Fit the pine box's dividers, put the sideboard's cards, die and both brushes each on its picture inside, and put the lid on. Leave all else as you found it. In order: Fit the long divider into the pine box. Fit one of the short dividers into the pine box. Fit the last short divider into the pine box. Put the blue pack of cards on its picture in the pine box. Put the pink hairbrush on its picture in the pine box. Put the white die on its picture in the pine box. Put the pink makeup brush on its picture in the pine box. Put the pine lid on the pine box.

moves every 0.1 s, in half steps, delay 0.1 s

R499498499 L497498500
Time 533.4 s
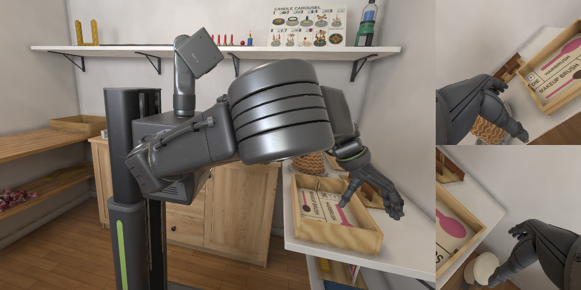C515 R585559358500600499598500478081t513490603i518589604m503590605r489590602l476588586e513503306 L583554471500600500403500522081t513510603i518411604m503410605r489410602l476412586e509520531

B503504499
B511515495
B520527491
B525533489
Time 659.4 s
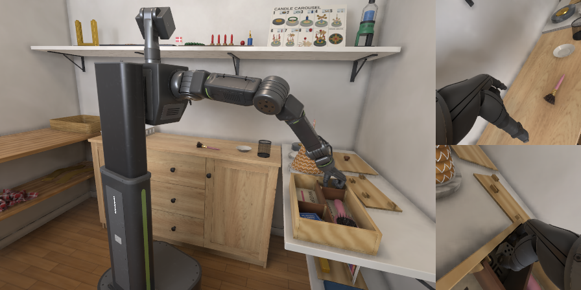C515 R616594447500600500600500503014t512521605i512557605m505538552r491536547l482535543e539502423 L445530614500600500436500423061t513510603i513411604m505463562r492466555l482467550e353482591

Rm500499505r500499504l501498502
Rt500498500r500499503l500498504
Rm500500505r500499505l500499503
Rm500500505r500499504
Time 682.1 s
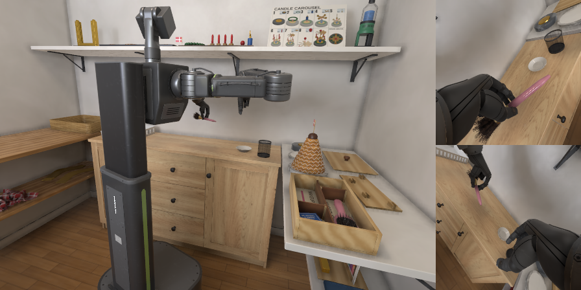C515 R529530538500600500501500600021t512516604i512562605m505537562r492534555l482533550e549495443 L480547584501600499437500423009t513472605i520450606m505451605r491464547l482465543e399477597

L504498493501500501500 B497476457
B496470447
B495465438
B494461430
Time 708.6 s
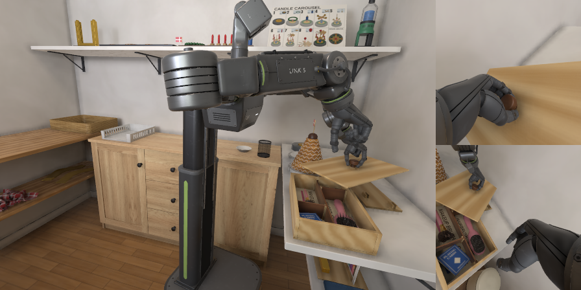C515 R578530378500600500599500514021t512516604i512562605m505537562r492534555l482533550e486495345 L632565448500600500405500530018t512478604i520446606m505448604r492464547l482465543e620491525

L451494458500556500500e500494486
L454496461500556500500e500494489
L458496463497556500500e499494487
L459496464497554500500
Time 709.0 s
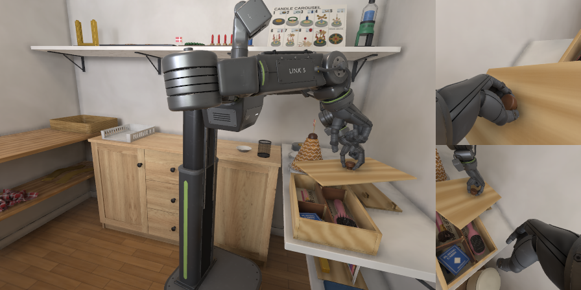C515 R578530378500600500599500514021t512516604i512562605m505537562r492534555l482533550e486495345 L626565442500600501416499554018t513478604i520446606m505448604r492464547l482465543e620490522

L459496464497554500500
L459496464500556500500
L459496464500556500500
L459496464500556500500e499484473
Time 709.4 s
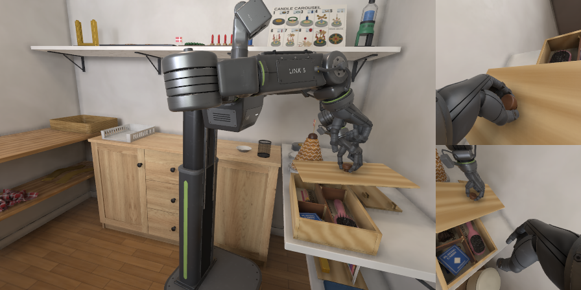C515 R578530378500600500599500514021t512516604i512562605m505537562r492534555l482533550e486495345 L619565435500600500438500579018t513478604i520446606m505448604r492464547l482465543e620489521

L459496464500556500500e499480473
L459496467499556501500e496474465
L461496468499554501500
L464496471497554500500
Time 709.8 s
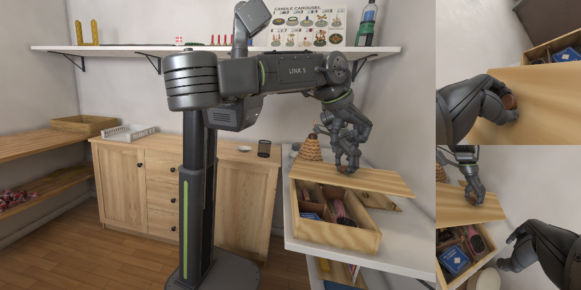C515 R578530378500600500599500514021t512516604i512562605m505537562r492534555l482533550e486495345 L612565429500600501465499594018t513478604i520446606m505448604r492464547l482465543e620486517

L466496474499554499500e495476466
L468498478500556500500e496484470
L471500481500556500500e498496472
L472500483499556501500e500508480
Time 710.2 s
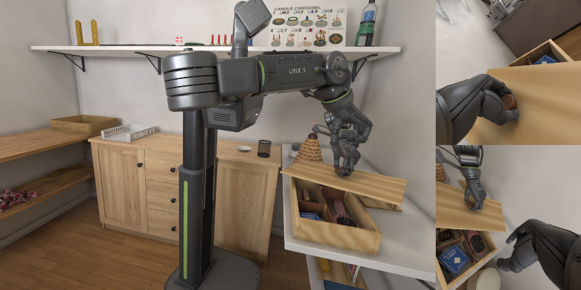C515 R578530378500600500599500514021t512516604i512562605m505537562r492534555l482533550e486495345 L607565425500600501493499600018t513478604i520446606m505448604r492464547l482465543e619482511

L473498484497556500500
L471498484497556500500
L472498485497556500500
L472500485497556500500
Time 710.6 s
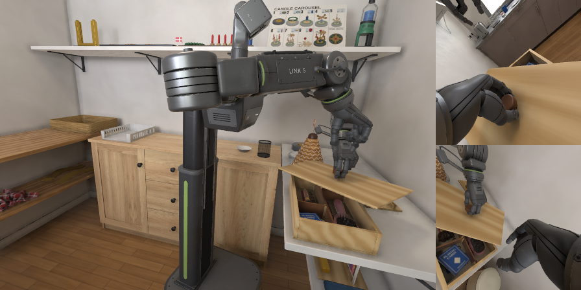C515 R578530378500600500599500514021t512516604i512562605m505537562r492534555l482533550e486495345 L604565422500600501519499598018t513478604i520446606m505448604r492464547l482465543e619484509

L470500487499556501500
L470500487499556501500
L472500485499558501500
L472500485497556500500
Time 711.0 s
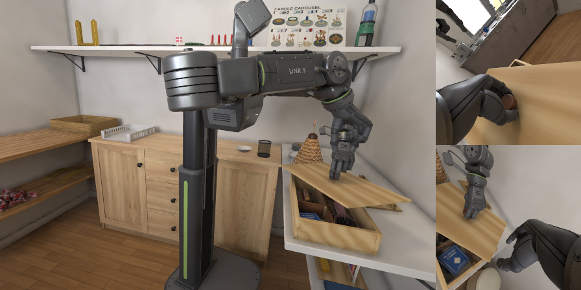C515 R578530378500600500599500514021t512516604i512562605m505537562r492534555l482533550e486495345 L599566419500600500550500586018t513478604i520446606m505448604r492464547l482465543e620494507

L472500485499556499500e494540456
L472502485499554499500e492530457
L475506488500550500500e489530452
Re504502499 L482516490499536501500e491530462
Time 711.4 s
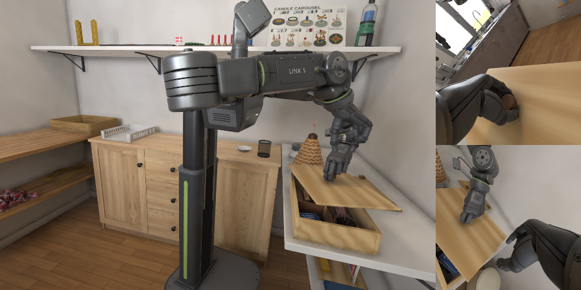C515 R578530378500600500599500514021t512516604i512562605m505537562r492534555l482533550e486495345 L595567417500600500571500570018t513478604i520446606m505448604r492464547l482465543e619501502

L487526496500524500500
L494524500
L497514503499504499500
hold
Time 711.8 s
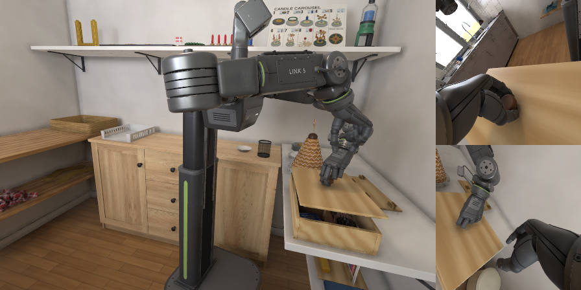C515 R578530378500600500599500514021t512516604i512562605m505537562r492534555l482533550e486495345 L593571415500600500582500557018t513478604i520446606m505448604r492464547l482465543e618505497

hold
hold
hold
hold
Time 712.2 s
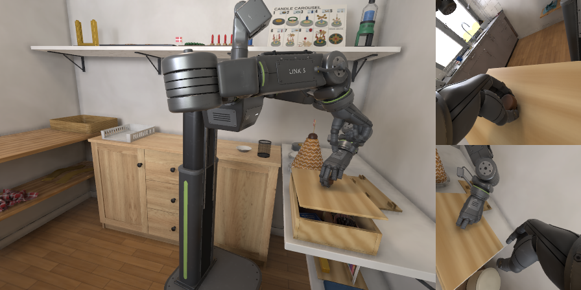C515 R578530378500600500599500514021t512516604i512562605m505537562r492534555l482533550e486495345 L593571416500600500582500557018t513478604i520446606m505448604r492464547l482465543e618506498

L499496504
L500496506
hold
hold
hold
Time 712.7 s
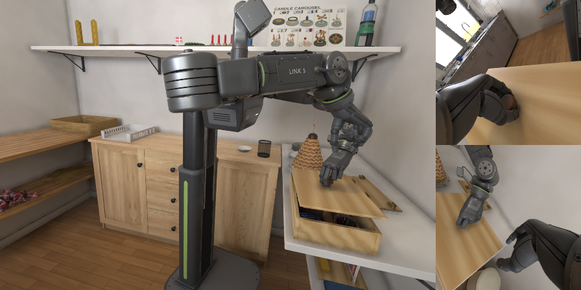C515 R578530378500600500599500514021t512516604i512562605m505537562r492534555l482533550e486495345 L593571416500600500582500557018t513478604i520446606m505448604r492464547l482465543e618506498

hold
L501504501503502497500t500486497
L503512500504502493500
L503518497506502489500
L503520497507502487500
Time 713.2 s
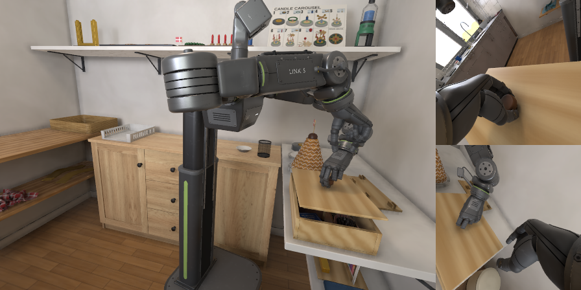C515 R578530378500600500599500514021t512516604i512562605m505537562r492534555l482533550e486495345 L594572416501600501582499557018t512478605i520446606m505448604r492464547l482465543e618506497

L503520497504502490500
L501520501
L500514506
L498508510
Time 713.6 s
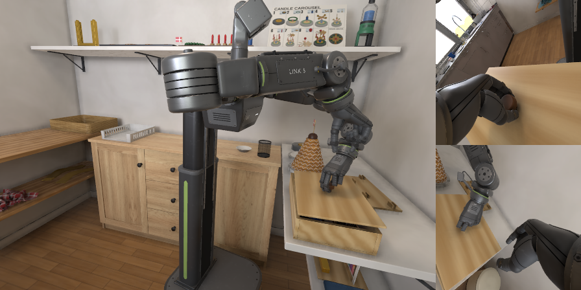C515 R578530378500600500599500514021t512516604i512562605m505537562r492534555l482533550e486495345 L595576415506600504583493556018t512478605i520446606m505448604r492464547l482465543e617506494

L496502513
L491498514
L489498511
L487498510501500501500
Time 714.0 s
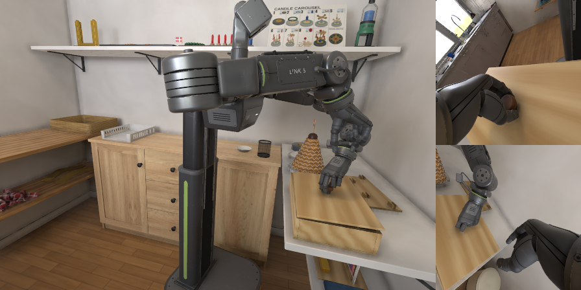C515 R578530378500600500599500514021t512516604i512562605m505537562r492534555l482533550e486495345 L594577416507600504583492556018t512478605i520446606m505448604r492464547l482465543e617507495

L494502506503500506500t502487496m500507496
L499506501505500511500
L503510497
L504510496
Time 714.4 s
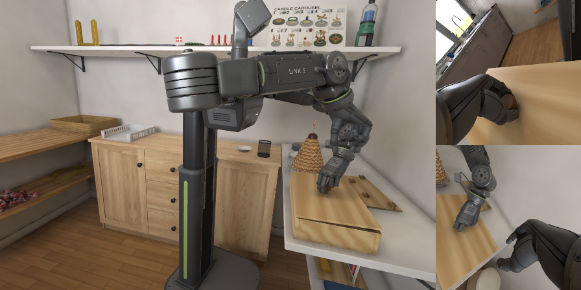C515 R578530378500600500599500514021t512516604i512562605m505537562r492534555l482533550e486495345 L593578417505600505583493556018t512478605i520446606m505448604r492464547l482465543e617508495

hold
hold
hold
hold
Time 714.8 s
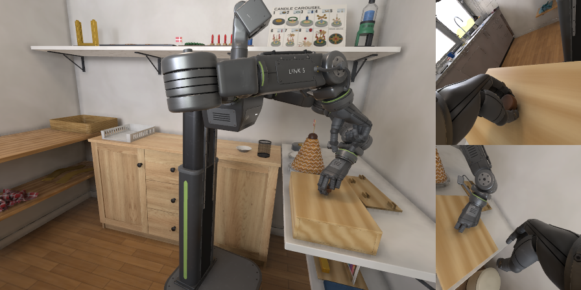C515 R577530378500600500599500514021t512516604i512562605m505537562r492534555l482533550e486495345 L593579416501600506583495556018t513478604i520447605m505449604r492464547l482465543e616510494

hold
Lt501489498i499505499m500504498
Lt500496499i500502499m500502499
Lt500501500i500499500m500499500
Lt500501500i500498500m500499500
Lt500502500i500497501m500498500
Lt500502500i500496501m500497500
L500502503500500500500t500505500i500491501m500493501r500501501l500500501
Lt500509500i500483500m500488501r500502503l500501503
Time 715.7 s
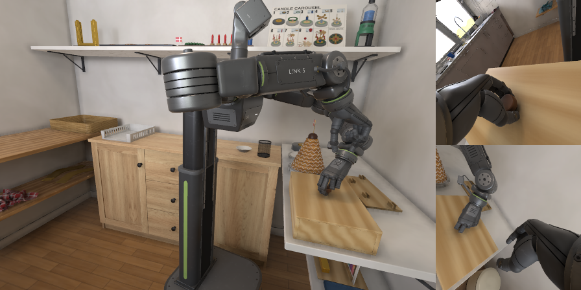C515 R578530378500600500599500514021t512516604i512562605m505537562r492534555l482533550e486495345 L593579416501600506583495556022t513481605i520446605m505446604r492464547l482465543e616510494

Lt500507500i500482500m500489501r500501505
Li499484500m501489501l501501504
Li499489499m501491501r500500502l501501503
Lm501491501r500500502l500501503
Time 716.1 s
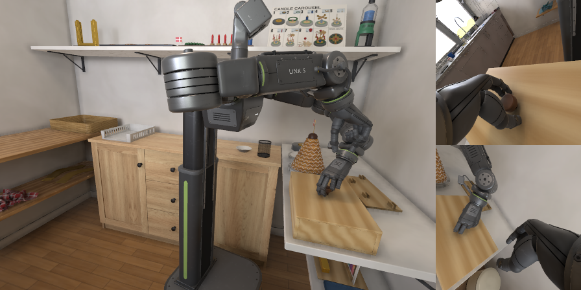C515 R578530378500600500599500514021t512516604i512562605m505537562r492534555l482533550e486495345 L594579416501600506583496556043t512488605i520430605m505436604r492466551l482466546e616510494

L497502503i500499500
L497488503i501506501m501492502r500500502e501486496
L497472503i501508501
L499450504r500500502l501500501
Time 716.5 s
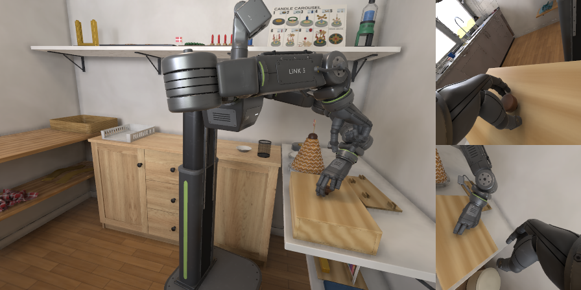C515 R578530378500600500599500514021t512516604i512562605m505537562r492534555l482533550e486495345 L594579416501600506583496556048t512489604i519425604m505433604r492466553l482467549e616509494

L496432507m499503500
L493424515m499505499
L484424527e510452524
L471428548m500503500e514448543
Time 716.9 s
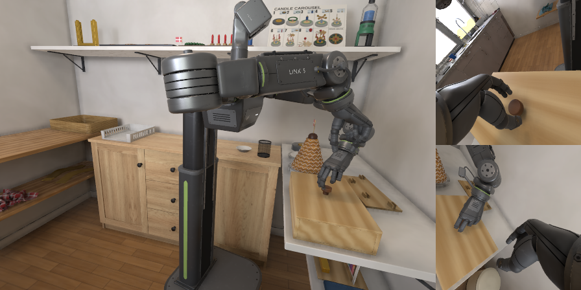C515 R578530378500600500599500514021t512516604i512562605m505537562r492534555l482533550e486496345 L593570417501600506583495556046t512489604i520432605m505430606r492466555l482467550e617504495

L458430566m500501500e512444558
L449436580
L445440584
L452452574
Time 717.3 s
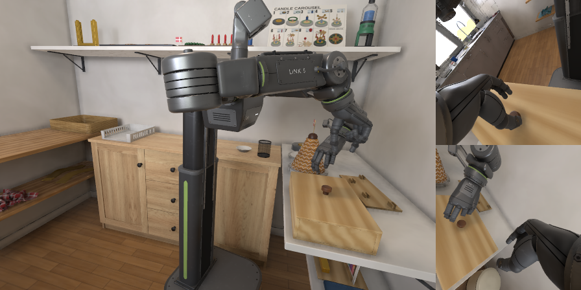C515 R578530378500600500599500514021t512516604i512562605m505537562r492534555l482533550e486495345 L588559425502600506583495556045t512489605i520432605m505432605r492466555l482467550e619495504

L462464559
L477478536
hold
hold
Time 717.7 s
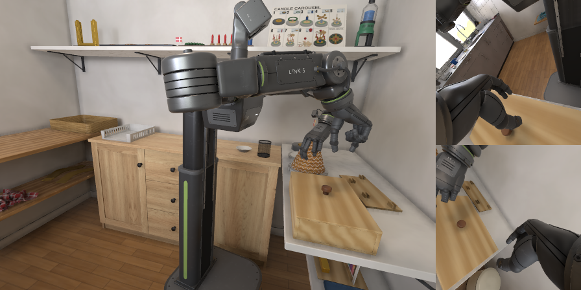C515 R578530378500600500599500514021t512516604i512562605m505537562r492534555l482533550e486495345 L582553434502600506583495556045t512489605i520432605m505432605r492466555l482467550e620490512

hold
hold
hold
hold
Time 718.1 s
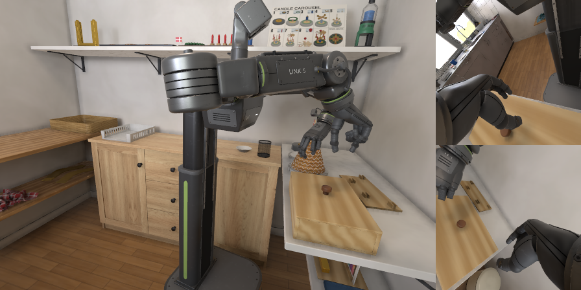C515 R578530378500600500599500514021t512516604i512562605m505537562r492534555l482533550e486495345 L582552435501600506583495556045t512489605i520432605m505432605r492466555l482467550e620490513

hold
hold
hold
hold
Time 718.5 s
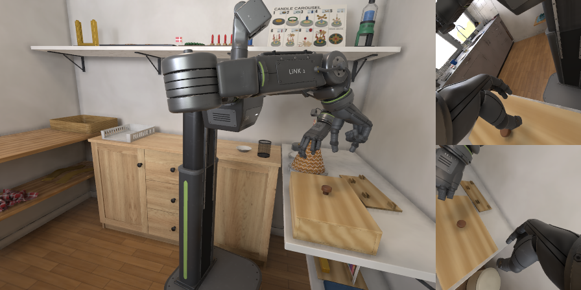C515 R578530378500600500599500514021t512516604i512562605m505537562r492534555l482533550e486495345 L582552435501600506583496556045t512489605i520432605m505432605r492466555l482467550e620490513

done
